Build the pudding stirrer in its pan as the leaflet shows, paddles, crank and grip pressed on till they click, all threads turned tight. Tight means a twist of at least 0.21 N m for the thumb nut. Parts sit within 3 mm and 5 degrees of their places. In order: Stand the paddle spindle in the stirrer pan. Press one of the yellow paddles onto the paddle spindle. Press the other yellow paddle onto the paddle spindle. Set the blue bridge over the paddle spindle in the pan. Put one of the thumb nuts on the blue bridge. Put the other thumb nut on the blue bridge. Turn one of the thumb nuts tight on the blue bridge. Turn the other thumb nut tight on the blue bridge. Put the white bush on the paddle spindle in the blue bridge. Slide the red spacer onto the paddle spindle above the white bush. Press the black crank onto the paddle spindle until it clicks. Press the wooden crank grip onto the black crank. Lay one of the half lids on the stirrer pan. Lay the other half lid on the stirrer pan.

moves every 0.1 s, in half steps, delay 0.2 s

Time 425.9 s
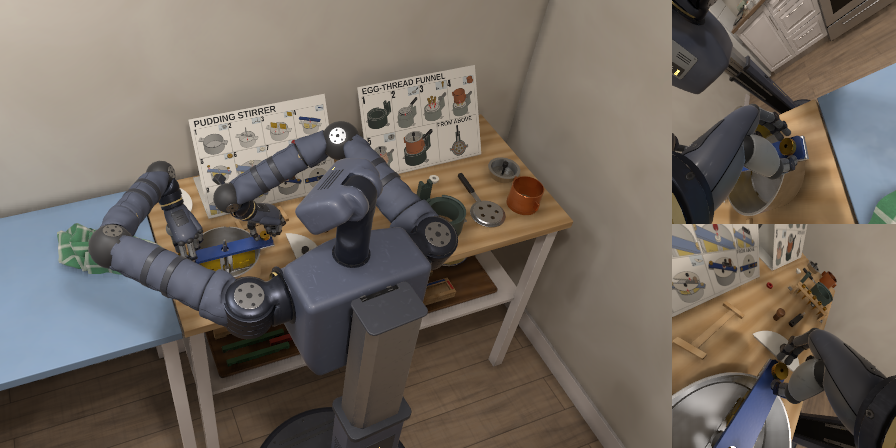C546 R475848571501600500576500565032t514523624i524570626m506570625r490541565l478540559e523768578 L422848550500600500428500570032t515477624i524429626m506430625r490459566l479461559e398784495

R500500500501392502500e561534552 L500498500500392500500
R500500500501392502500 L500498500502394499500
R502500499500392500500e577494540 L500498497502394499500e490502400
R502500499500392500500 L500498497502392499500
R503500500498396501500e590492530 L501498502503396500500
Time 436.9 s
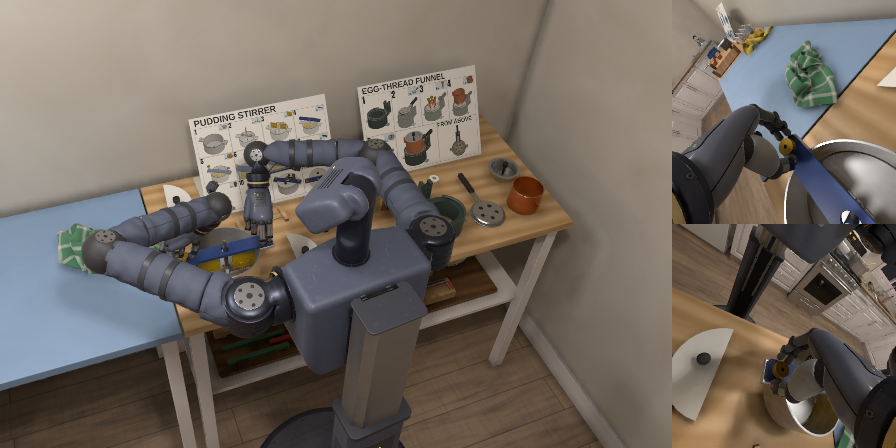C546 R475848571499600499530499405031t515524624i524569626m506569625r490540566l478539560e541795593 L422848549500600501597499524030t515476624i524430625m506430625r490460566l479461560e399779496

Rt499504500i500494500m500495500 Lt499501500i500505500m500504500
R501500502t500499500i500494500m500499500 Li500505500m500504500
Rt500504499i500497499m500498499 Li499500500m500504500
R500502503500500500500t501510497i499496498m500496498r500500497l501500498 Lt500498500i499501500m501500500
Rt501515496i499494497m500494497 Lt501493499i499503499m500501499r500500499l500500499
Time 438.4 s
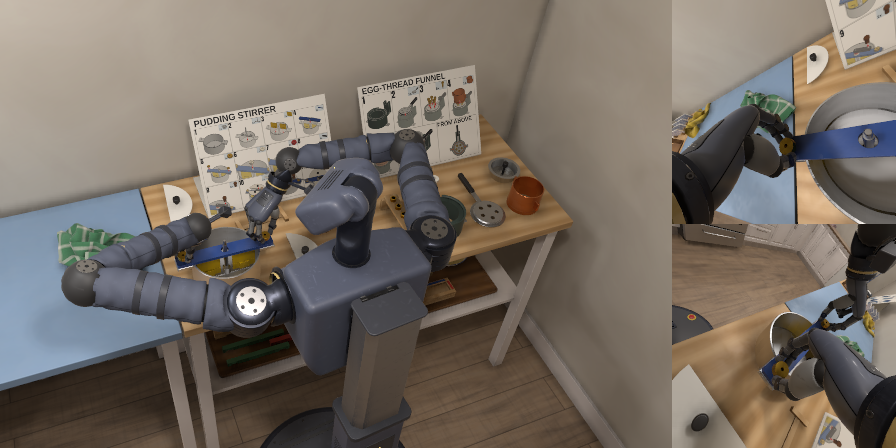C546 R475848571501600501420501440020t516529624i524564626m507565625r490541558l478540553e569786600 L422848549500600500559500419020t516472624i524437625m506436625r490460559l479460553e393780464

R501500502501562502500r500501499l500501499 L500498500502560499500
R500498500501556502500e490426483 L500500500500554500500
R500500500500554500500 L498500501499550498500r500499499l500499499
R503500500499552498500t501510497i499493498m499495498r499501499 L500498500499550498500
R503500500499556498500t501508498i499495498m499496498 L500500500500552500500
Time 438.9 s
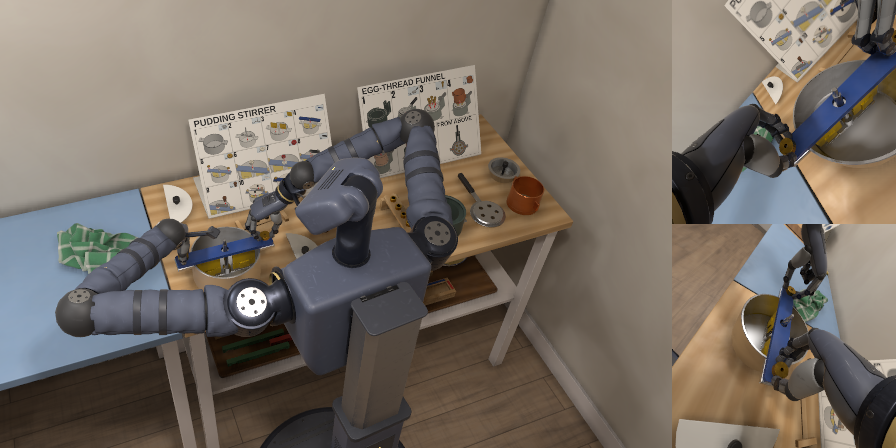C546 R475848571500600500400500493020t516529624i524564625m507564625r490542556l478542551e569768597 L422848549500600499507499400020t516472624i524437625m506437625r490459557l478458551e394784452

R501500502500564500500i499494498e480506500 L500500500500560500500
R501500502501570502500 L499498498500566500500
R500500500500574500500 L497500500499570498500
R500500500500578500500e439500488 L498500501499576498500
R501500502502582499500t500508498 L500498500502580499500
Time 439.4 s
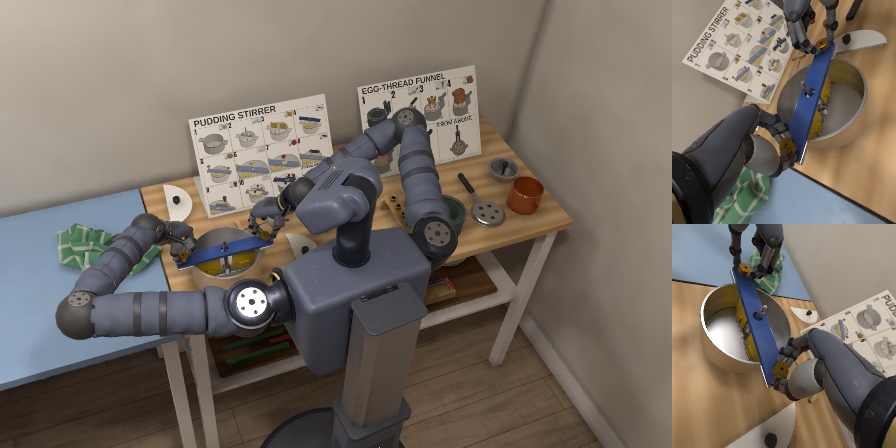C546 R475848571500600500415500552021t516529624i524564625m506565625r489543556l478542551e562770597 L422848549499600499451499413020t516471624i524436626m506436625r490458556l478458551e394784454

R501500502500592497500e418500476 L500498500500588497500
R501500502499602498500 L498500501499598498500
R501500502500608500500e413516467 L498498501500606500500
R501500502502610499500t500511497i499493498 L501498502498608501500
R501500502502610499500t500512496m500495498e432528468 L501498502497606500500
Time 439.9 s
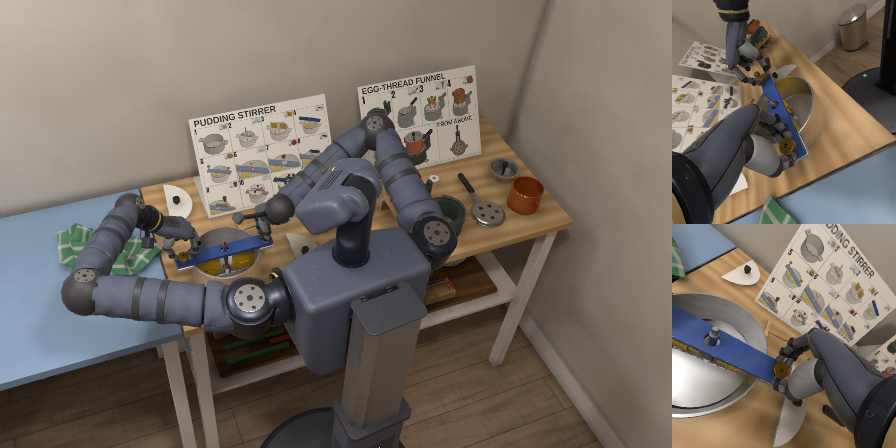C546 R474848571499600499489501599021t516528624i524564625m506564625r489543556l478542551e540772590 L422848549500600501402500482020t516471624i524436626m506436625r490458556l478458551e393784472

R501498502502610499500t500513496i499493498 L500498500497606500500
R503498500500586497500 L500498500498584501500e518496571
R503498500500550500500 L501498502498550501500
R503498500500528500500t502513497 L502498499498530501500
R503498500500522500500 L502498499498524501500
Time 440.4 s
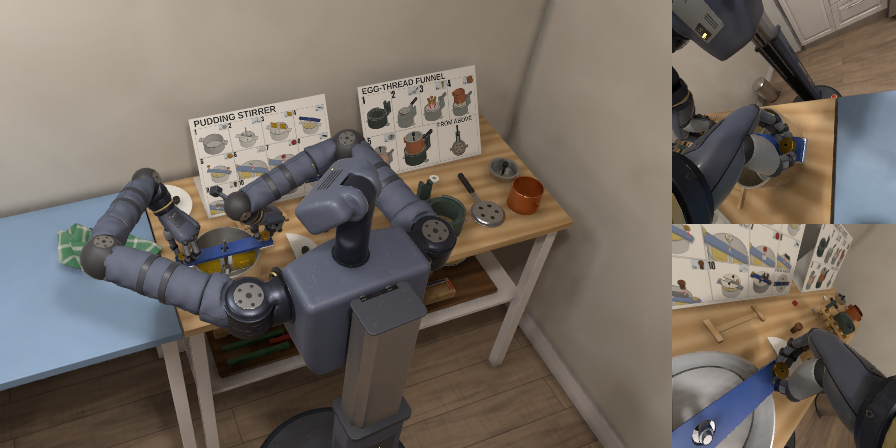C546 R474848571500600500567500574020t515528624i524563625m506564624r489543556l478542551e527780584 L422848550501600501419500559020t516471624i524436626m506436625r490458556l478458551e397784492

R503498500500522500500 L502498499498522501500
R503498500500522500500 L502498499498522501500
R502500499500520500500e492494493 L502498499500522500500
R501500494500518500500e479426465 L502498499500522500500
R502498499500522500500e474390445 L502498499500522500500
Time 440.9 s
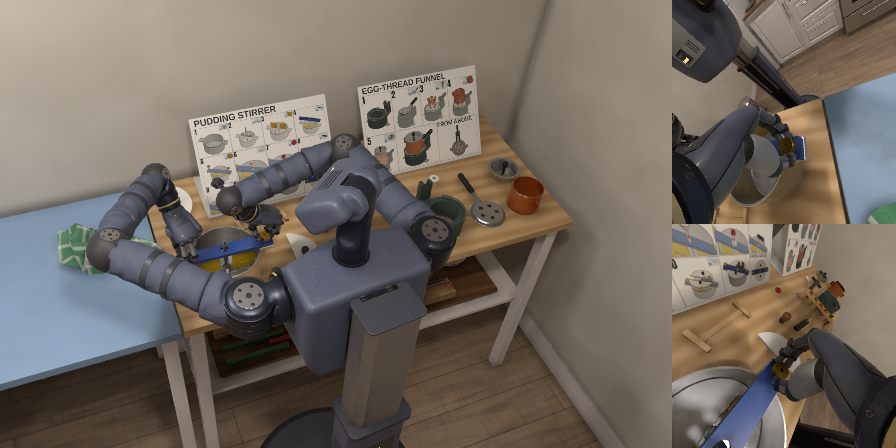C546 R474848571501600500582500557020t515528624i524563625m506564624r489543556l478542551e525781583 L422848550501600500434500575020t515472624i524437625m506436625r490458556l478458551e398784496

R501498502501522502500t501509498i499495499m500497499e481430457 L500498497500520500500t499492498i499505498m500504499r500499500
R501498502501512502500t500503500i500499500m500499500 L502498499500512500500t500498500i500501500m500501500r500499500
Rt500499500i500501500m500501500 Lt501500500i500498500m500499500r500501500
Rt501498500i500502500m500502500 Lt501501500i500497500m500497500r500501500
Rt501497500i500504500m500503500 L500498500t500503500i500496500m500496500
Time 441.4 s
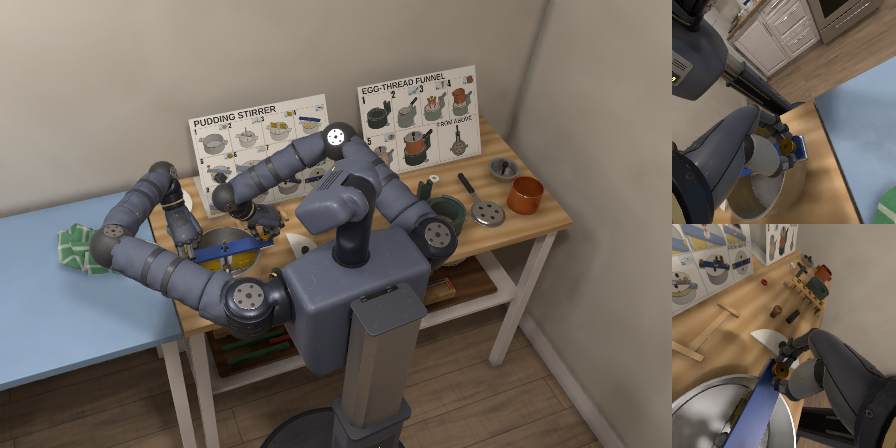C546 R475848571500600500589500546022t515527624i524564625m506565625r489543556l478542551e521766574 L422848550501600500445501584023t515473624i524436626m506436625r490457556l478458551e399784498

Rt501497500i500504500m500503500 Lm500496500
hold
Rt500499500i500503500m500502500r500500503l501498502 Li500497500m500498500r500502502l500501501
Rm500502500r500499503l501498503 Lr500501506l501502505
Rr500498507l501498506 Lm500499500l500502504
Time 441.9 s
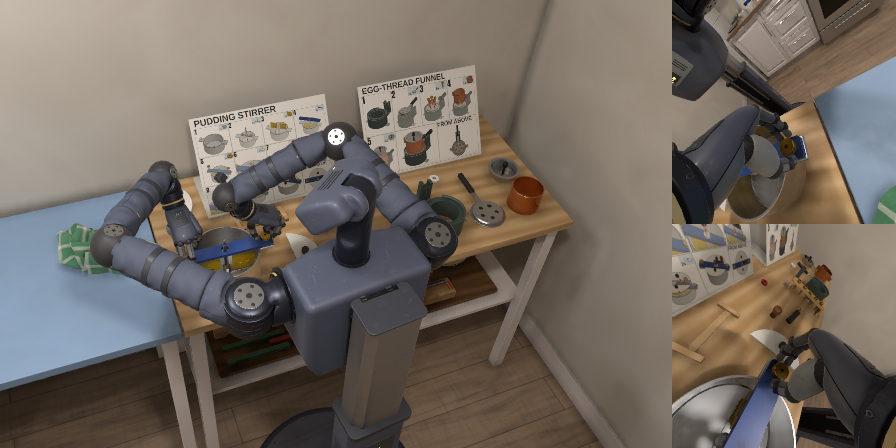C546 R475848571500600500589500546030t516524624i524569625m506568625r490542556l478541552e521766575 L422848550501600500445501584030t515476624i524432625m506431625r491459556l478458551e399784498

Rr500499504 Lr500500504l501502506
Lr500500502
Rr500500502l500500502 Lr500500502l501501504
Ll500500502
Ri499500500r500500502l500500502 Lr499500502
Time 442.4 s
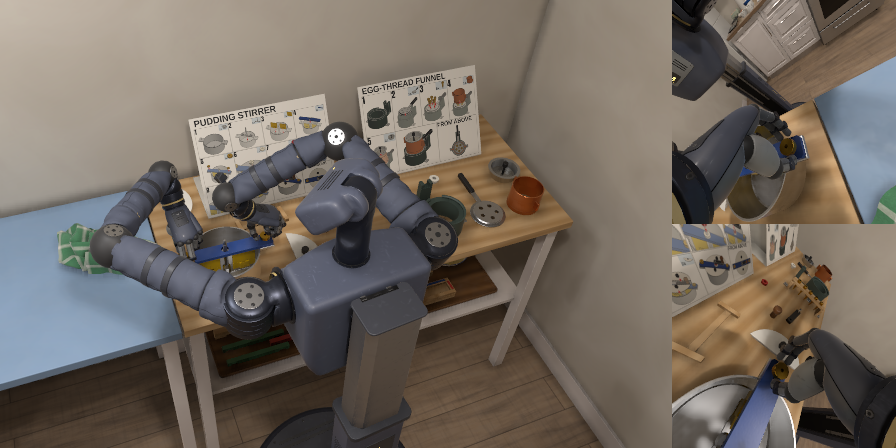C546 R475848571500600500589500546031t516524624i524570625m506570625r490541563l478539558e521766575 L422848550501600500445501584031t515476624i524430625m506430625r491460563l479461559e399784498

R502500499500490500500r500500502 L500500500501490502500r499500502
R503500500499450498500e519518526 L500500500501450502500e490496473
R500500500499410498500e541542552 L500500497500412500500r500500501
R500502500500394500500r500499501e553556561 L500500497500396500500
R500500500501392502500e562542556 L502500499500394500500
R500500500500392503500 L500500500500392500500
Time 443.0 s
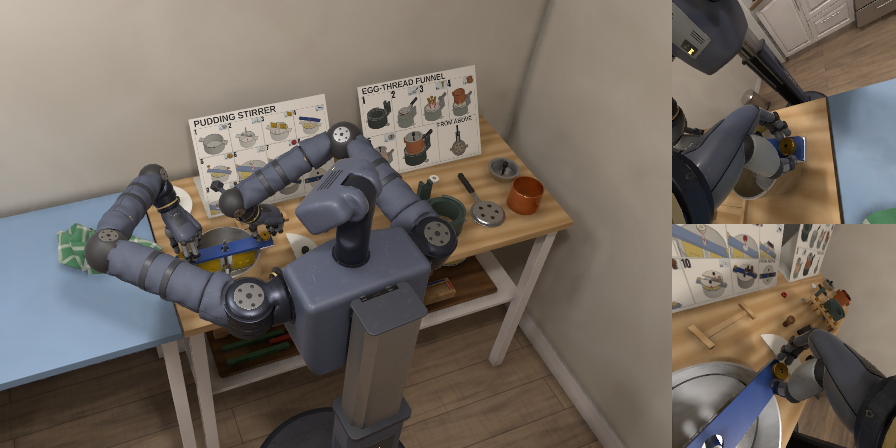C546 R475848571501600499558500581031t516524624i523570625m506570625r490541565l478539559e528773583 L422848549500600500414500551031t515476624i524430625m506430625r490460566l479461559e395784488

R502500499501390502500e574496540 L499498498502392499500
R502498499500390500500 L499498498502392499500
R502500499500394500500 L502498499502396499500e501496407
R501500502498406501500 L503500500502406499500
R501500502498416501500e581494522 L500500500500416500500
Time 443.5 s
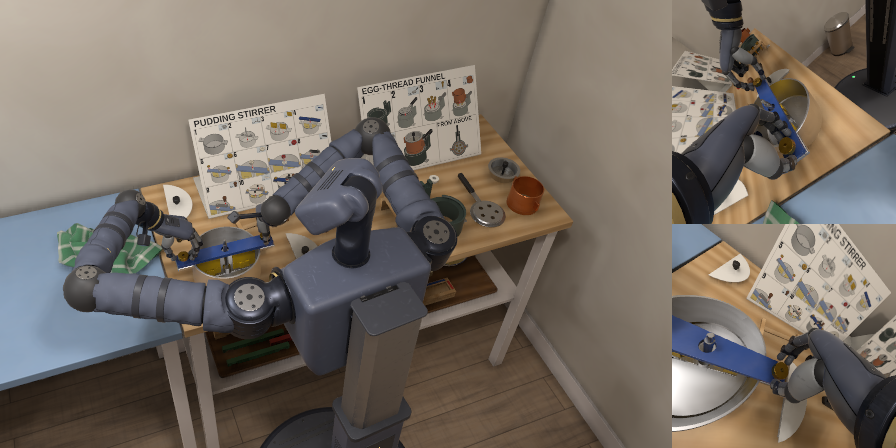C546 R474848571501600500458500591031t516524624i523570625m506570625r490540566l478539559e550774594 L422848549500600499412499453031t515476624i524430625m506430625r490460566l479461559e393785462

R501500502498420501500 L500500500501422502500
R501500502498424501500e562494509 L500498500501426502500
R501502502498428501500 L502500499500428500500e502514476
R501500502498432501500 L502500499500432500500
R500500503497438500500 L500500500500438500500e499514498
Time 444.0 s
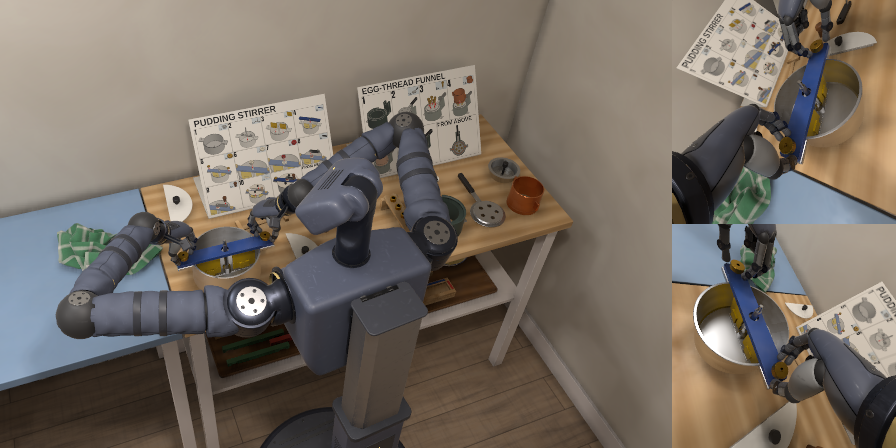C546 R475848571501600501406500534031t516524624i523570625m506570625r490540566l478539559e567772598 L422848549500600499470499405031t515476624i524430625m506430625r490460566l479461559e394786451

R500500503500444500500 L500498503501442502500
R497498502500446500500 L498500501500444500500
R497500502500442500500e511556514 L498498501502444499500
R500500503498436501500e512590519 L501500502500440500500
R502502503498434501500 L502500503498436501500
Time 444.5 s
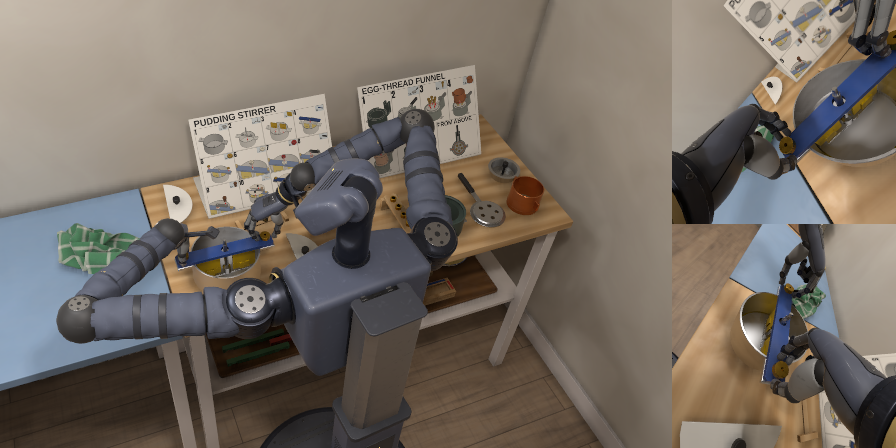C546 R475848571501600501403501477031t516524624i523570625m506570625r490540566l478539559e570776599 L422848549500600500527500404031t515476624i524430625m506430625r490460566l479461559e393787454

R501502502500428500500 L501500502498430501500
R500500500500414500500 L500500500500416500500
R499500498500400500500e434540492 L499502498500404500500
R499502498500394500500 L500502500498396501500
R498500501500390500500e402514476 L501502502497394500500e522492611
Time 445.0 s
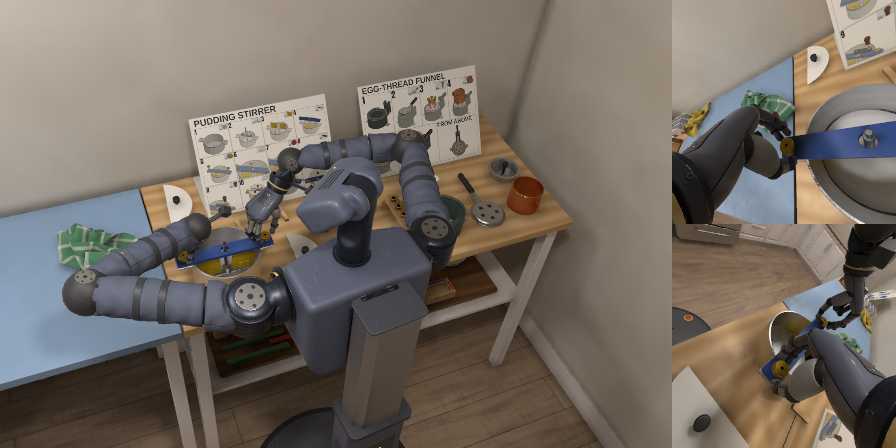C546 R475848571500600500442500418031t516524624i523570625m506570625r490540566l478539559e562793599 L422848549501600501583500444031t515476624i524430625m506430625r490460566l479461559e393785476

R500500500500390500500 L503502500497394500500e532464601
R499498498502402499500t499505500i500495500m500496500 L502498499497404500500t500496500i500505500m500504500e535446581
R500498500502442499500 L500496497498442501500
R500500500504480499500t500505500i500495500 L502498499498480501500t500496500i500505500m500504500
Rt500505500m500496500 L502500499t500501500i500506500m500504500
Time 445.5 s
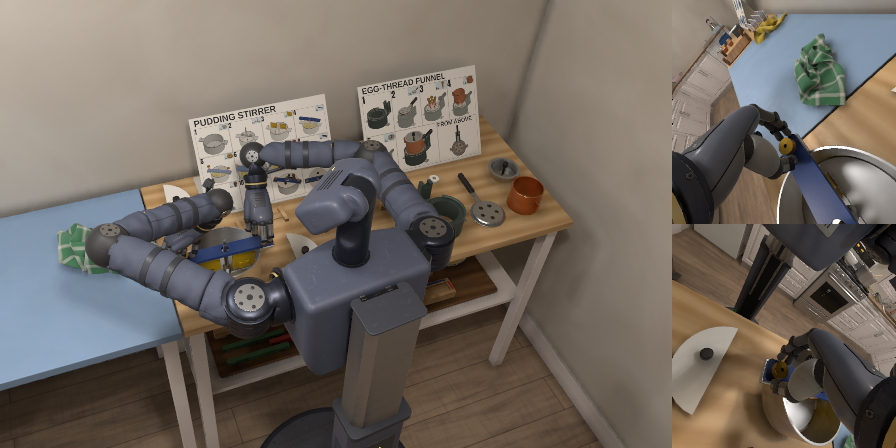C546 R474848571500600498534499406027t515526624i523568625m506568625r490540566l478539559e540795593 L422848550500600501595500532028t515475624i524432626m506432625r490460566l479461559e400777498

R500500500502500499500t501500500i501500500m500496501 Li500505500m500504500
Rm500499501 Li500501500m500505500
Rt501506498i500496499m500499499 Lt500496499i499503499m500501499
Rt500512497i499494499m500497498r500500497l501500497 Lt500490498i499505498m500502498r500500498l500500498
Rt500509498i499495499m500498498 Lt500488498i499506498m500502498r500500497l501500497
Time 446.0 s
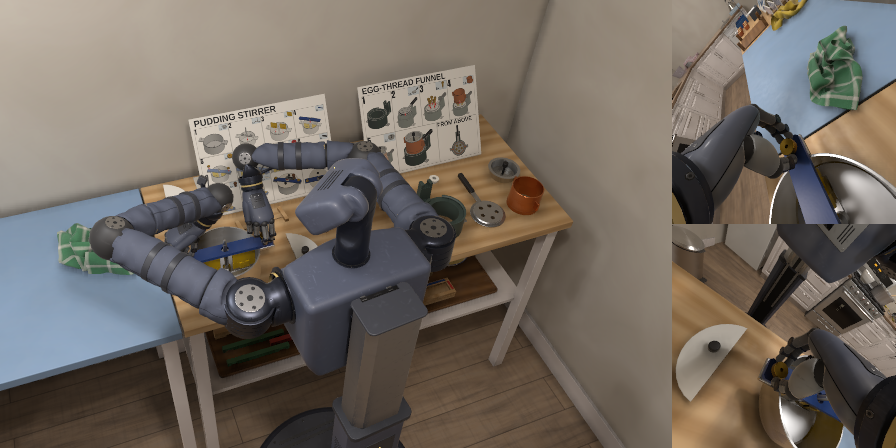C546 R475848571500600500537500407024t515527625i524566626m506565626r490540566l478539559e539795592 L422848549500600500593500536024t515475624i524437626m506437625r490460566l479461559e400778498

Rt500510498i499495499m500497499r500500497 Lt500490498m500504499
R502500499500510500500m500496498r500500497l501501497 L502500499500510500500r500500497l501499497e499492496
R501500502501550502500t501511497i499494498 L500500500500550500500i499506498r500500497e490486470
R501500502501590502500m500495498r500500497e584500532 L500500500499588498500l500500498
R502500499500608500500t502511497i499493498r500501497l500500498 L502500499500604500500t501490498r500499497l500500498
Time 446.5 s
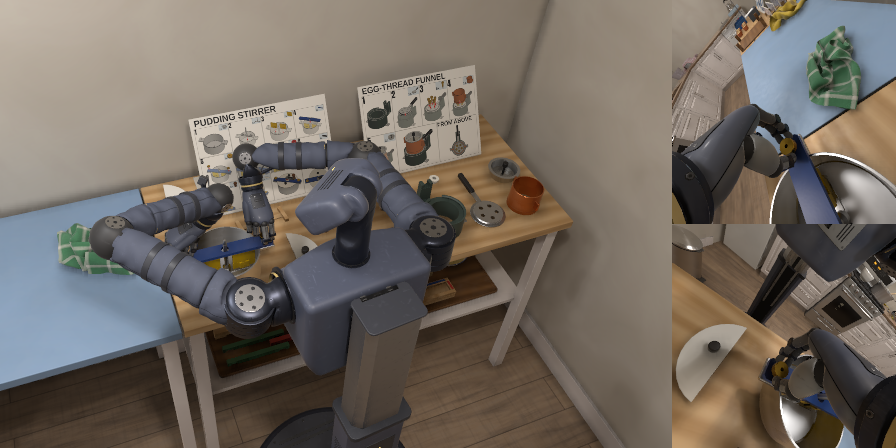C546 R475848571500600500529500404021t514529624i524565626m506565625r490540562l479540555e543795594 L422848550500600500596500528021t515473624i524437625m506437625r490460562l479460556e399776496

R500500500500610500500t502512497m500493498l500500498e597484527 L502500499502606499500t501489497i499507498m500504498l500500498
R500500500500608500500t503514497i499492498r500501497l500500498 L502500499502604499500t501487497i499508498m500505498r500499497l500499498e479516384
R500500500500604503500i498492498l500501498 L500500497502600499500m500506498l500499498
R500500500500588503500t502514496r500501498e551438502 L502500499500586500500r500499498
R500500500498570501500 L502500499500570500500l500499499
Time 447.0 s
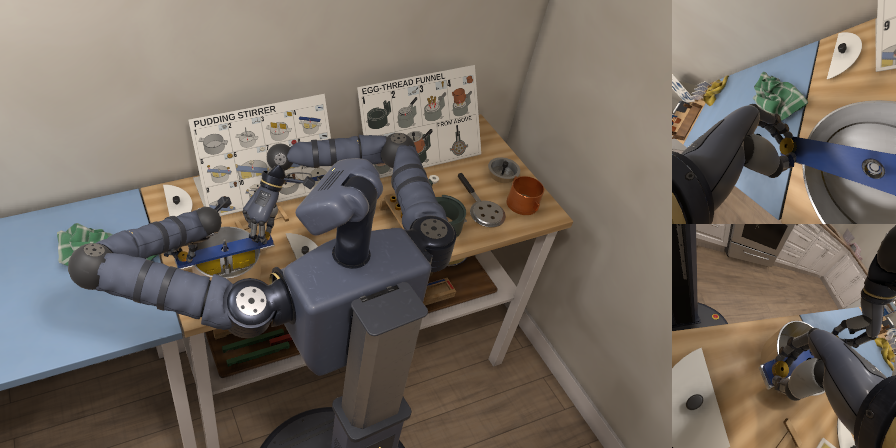C546 R475848571501600501435501424020t515529624i525565625m506565625r490541558l479540552e567789600 L422848550500600499577499436021t515472624i525436625m506436625r490459558l478460553e393779469

R500500500500564500500 L500500500502562499500
R500500500500562500500r500502499l500501500 L500500500502560499500i498509497m500507497r499499499l500499499
R500500500500558500500e496458491 L500500497500558497500e504506462
R500500500500558500500e501504502 L500500497500556497500
R500500500500558500500e504536509 L500500500499556498500
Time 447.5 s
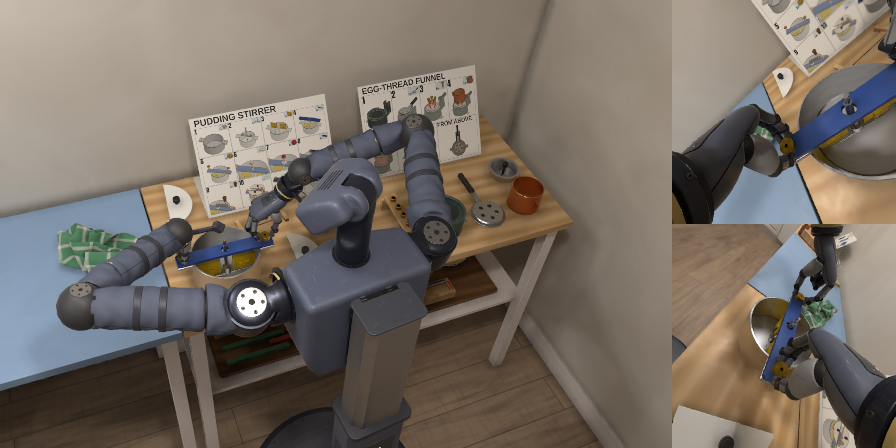C546 R475848571501600500402501480020t515529624i524565625m506564625r490542556l478542551e570772598 L422848550499600500522500403020t515472624i525437625m506436625r490458556l478458551e394783453

R501500502500562500500e494550509 L500500500499558498500
R501500502500566500500 L500500500502562499500e499514498
R498500501501568502500 L499500498502566499500
R498500501503572500500 L499500498500570500500
R500500500500578500500 L500500500500574500500
